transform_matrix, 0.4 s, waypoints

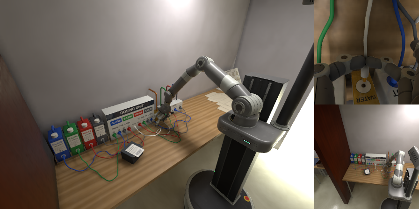R 176 -620 42, 23 -9 -97, 97 3 23, 0, tips 0 -14 158, 30 92 178, 0 8 161, -30 92 177. Base. Camera 875 264 841, -51 -71 -48, -81 59 -1
matrix: -0.009 0.974 0.228 0.176 0.996 0.030 -0.089 -0.620 -0.094 0.226 -0.969 0.042; gripper: 0.000; thumb: 0.000 -0.014 0.158; index: 0.030 0.092 0.178; middle: 0.000 0.008 0.161; ring: -0.030 0.092 0.177
base: 0.000 0.000 0.000

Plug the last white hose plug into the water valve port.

matrix: 0.001 0.974 0.227 0.177 0.995 0.020 -0.094 -0.626 -0.096 0.226 -0.969 0.042; thumb: 0.000 -0.006 0.153; index: 0.030 0.094 0.177; middle: 0.000 -0.006 0.152; ring: -0.030 0.094 0.176
